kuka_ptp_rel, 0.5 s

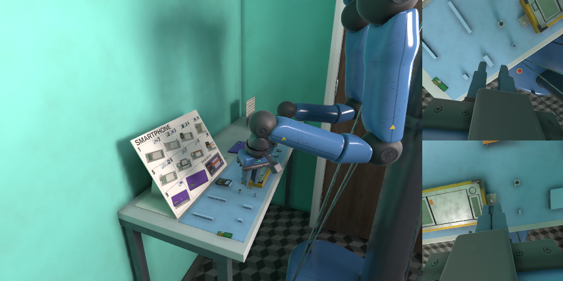R joints -32 -15 115 -11 -85 35, 372 -84 844, 31 -3 -95, -7 -100 0, 6. L joints 17 -14 124 17 -102 -61, 375 238 896, 21 -23 -95, -75 -66 0, 22. Torso joints 731. Base. Camera 210 917 1309, 37 -85 -36, -92 -38 -5

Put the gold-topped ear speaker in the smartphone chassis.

R: PTP_REL {A1 -12.32, A2 14.95, A3 -14.72, A4 -2.87, A5 -2.77, A6 11.81}
R: GRIP(5.9)
L: PTP_REL {A1 -0.03, A2 -0.05, A3 0.07, A4 -0.01, A5 0.01, A6 0.02}
